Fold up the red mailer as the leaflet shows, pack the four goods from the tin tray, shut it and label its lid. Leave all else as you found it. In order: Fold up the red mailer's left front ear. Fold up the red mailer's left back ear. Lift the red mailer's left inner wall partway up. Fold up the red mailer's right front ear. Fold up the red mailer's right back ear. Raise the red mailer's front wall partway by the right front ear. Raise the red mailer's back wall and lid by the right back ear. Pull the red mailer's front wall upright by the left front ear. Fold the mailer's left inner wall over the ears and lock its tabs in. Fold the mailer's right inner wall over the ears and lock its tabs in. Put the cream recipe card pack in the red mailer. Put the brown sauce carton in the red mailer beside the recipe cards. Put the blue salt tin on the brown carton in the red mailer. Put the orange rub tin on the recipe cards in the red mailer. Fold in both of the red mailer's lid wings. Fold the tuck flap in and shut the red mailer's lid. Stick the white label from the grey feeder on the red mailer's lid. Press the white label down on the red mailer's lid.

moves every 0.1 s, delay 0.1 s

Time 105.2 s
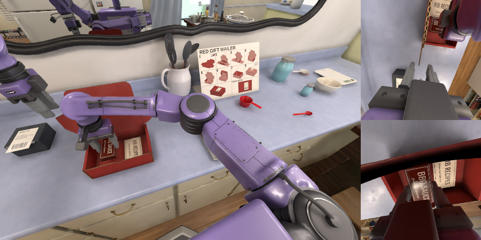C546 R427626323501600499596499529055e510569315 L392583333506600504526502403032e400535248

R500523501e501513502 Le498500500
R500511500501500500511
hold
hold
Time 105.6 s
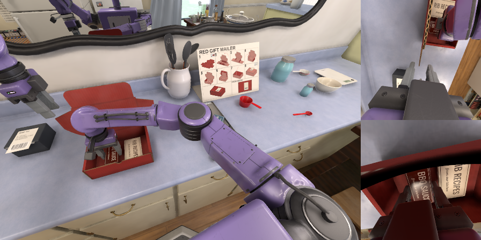C547 R427637323500600499596500529059e510575315 L392584333506600504526502403032e399536248

hold
hold
R501500500
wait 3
R500476500
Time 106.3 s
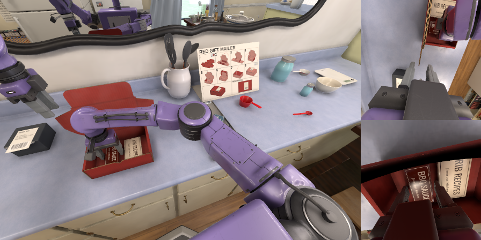C546 R427637323501600500596499529066e510575315 L391583333506600504526502403032e399536248

R501453501e502477499
R508434503e511469503
R519433505
R537448511499501500500
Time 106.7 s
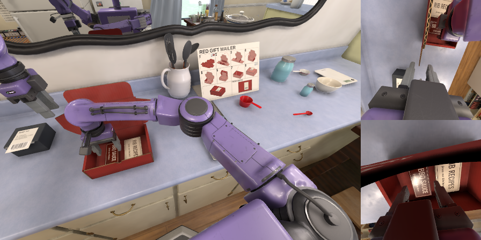C547 R427626324500600500596500529066e510570315 L392584333506600504526502403032e399536248

R554466516499503500500e553478525
R567484521499506500500e566485528
R573493522499509500500e571492526
R575498523500512499500e572494520
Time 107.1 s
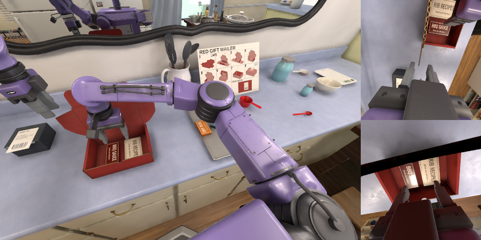C546 R440613328500600500596500526066e525562322 L392584333506600504526502403032e399536248

R575499522500513499500e572496514
R575499522500513499500e571497508
R575500523499513499503e570500503
R574500525499513499500e568502498
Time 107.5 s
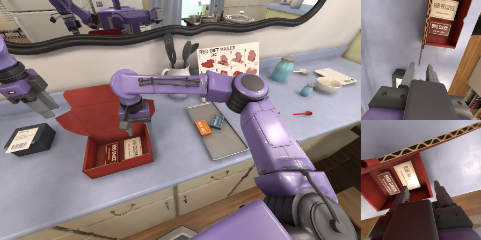C546 R463612335499600501599501514066e547560327 L391584333506600504526502403032e399536248

R574501526499513499500e565505494
R573501528499513499500e562506490
R572502530499513499500e558507487
R571502531499513499500e555508484
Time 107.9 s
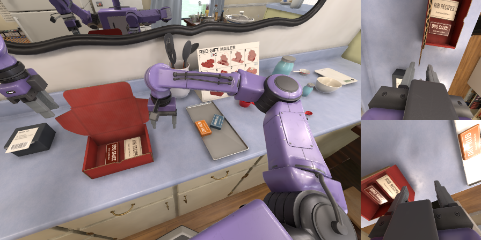C547 R486611343499600500600501500069e568561326 L391583333506600504526502403032e399536248

R571503532500513499500e553510481
R572503533500513499500e548512480
R572503533500513499500
R572503533500513499500
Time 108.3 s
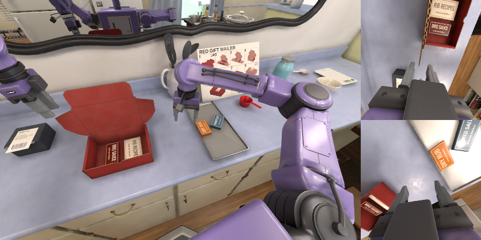C547 R508612353499600500599501486069e585564320 L391583333506600504526502403032e399536248

R571503533500513499500
R571503532500513499500
R569506531500512499500e526511481
R564520527500512499500e523516483
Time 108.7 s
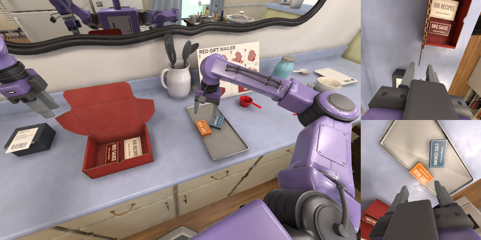C546 R530613363500600500596500473069e597567313 L391583333506600504526502403032e399536248

R555532522500512499500
R538531514500509499500
R521520508
R508508503
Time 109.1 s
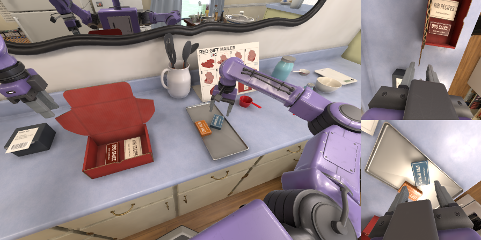C547 R548620370500600500592500461069e604572308 L391583333506600504526502403032e399536248

hold
hold
hold
R498518500500501500500
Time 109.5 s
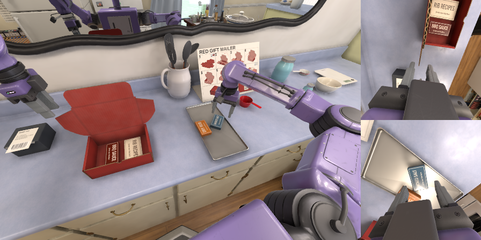C546 R550622371500600500591500459069e605572308 L391584333506600504526502403032e399536248

R497535500
R496546499
R497542499
R499528499
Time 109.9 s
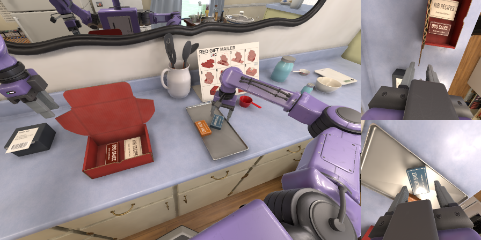C546 R550628371501600500591499458069e604574308 L391583333506600504526502403032e399536248

hold
hold
R500501500500500501473
hold
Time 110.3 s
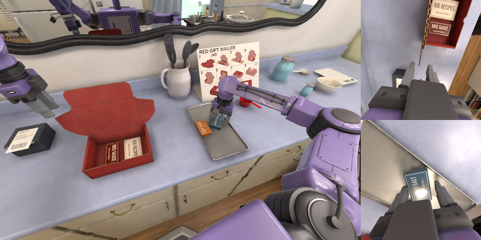C547 R549637371501600500591499458069e604575308 L391583333506600504526502403032e399536248

hold
R500500500500500500500
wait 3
R500477500
R499455500
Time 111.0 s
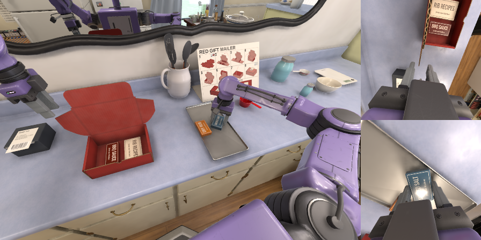C546 R549637371500600500591500458055e604575308 L391583333506600504526502403032e399536248

R493435497500496500500
R484432492500492500500e494485504
R468445484500489500500e489488509
R452463477500487500500
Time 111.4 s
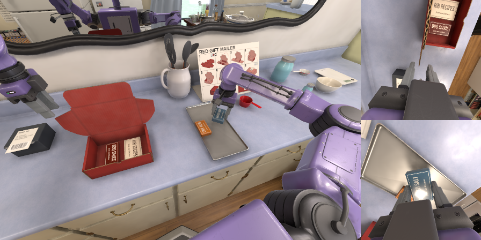C547 R548622370500600500592500461055e604571308 L391583333506600504526502403032e399536248

R440480472499486499500
R434491469499486500500
R433495468500486500500
R432497467500486500500e466489521
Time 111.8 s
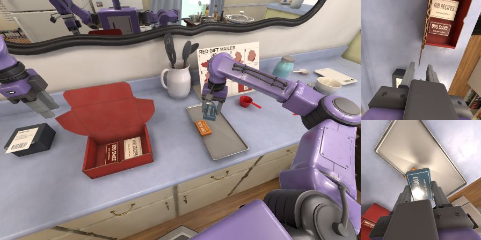C547 R532612363501600500597499474055e598568313 L391583333506600504526502403032e399536248

R432497467500486500500e463491521
R432498466500486501500e459492521
R432498467500486501500e455491520
R432498467500486501500e451490518
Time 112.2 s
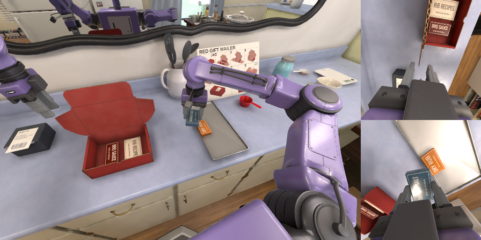C546 R510611353501600500599499489055e587564320 L391583333506600504526502403032e399536248

R431499469500486501500e446492517
R430499470500486501500e442492514
R429500473500486501500e439494511
R428500475500486501500e434497508
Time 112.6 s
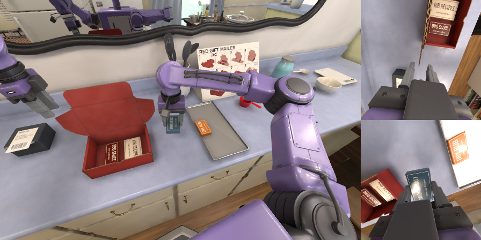C546 R489611343501600500600499504055e571561325 L391583333506600504526502403032e399536248

R428500476500486501500e432500504
R428500477500486501500e431501499
R428501477500487501500e431502494
R428501478501489501500e430502488
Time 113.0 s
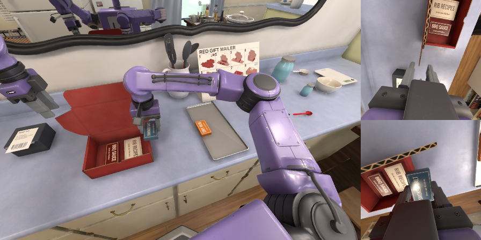C547 R467612336501600499598499519055e550560327 L391583333506600504526502403032e399536248

R428500478e429502482
R428502478501496501500e429505476
R430508478e431508471
R436518480e437514469
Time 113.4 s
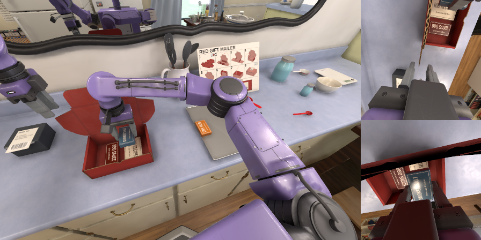C547 R444612329501600499596499529055e527561323 L391583333506600504526502403032e399536248

R454537486e455523478
R473552492e475530489
R489551498
R497540501
